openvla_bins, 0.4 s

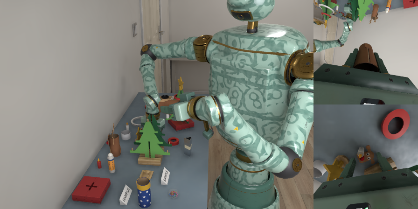R -18 177 1362, 0 93 38, 86 19 -47, 62. L 45 8 887, -53 -2 85, -82 26 -51, 45. Base. Camera 1484, -4 -92 -40

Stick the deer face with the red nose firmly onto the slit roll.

129 137 132 128 128 128 144 128 128 128 128 128 128 98 128 128 128
